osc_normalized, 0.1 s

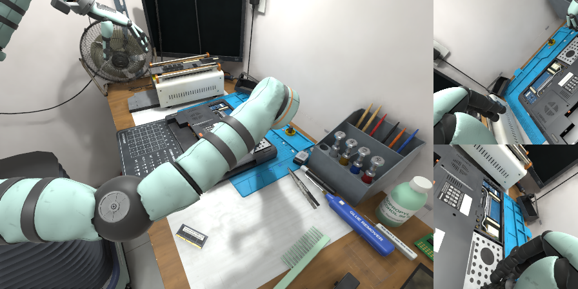R 744 -262 95, 9 0 -100, 50 86 5, 10, tips 14 29 104, 20 48 105, 5 54 105. L 523 22 273, 0 0 -100, -100 0 0, 81, tips 13 10 103, 18 -89 104, 3 -90 105. Camera 449 -592 477, 35 64 -68, 87 -49 -2

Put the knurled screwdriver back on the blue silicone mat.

[-0.003, 0.001, -0.001, 0.000, 0.000, -0.081, 1.00, 0.000, 0.000, 0.000, 0.000, 0.000, 0.000, 0.000, 0.000, 0.000, 0.000, 0.000, 0.000, 0.000, 0.000, 0.000, -1.00, 0.000, 0.000, 0.000, 0.000, 0.000, 0.000, 0.000, 0.000, 0.000]
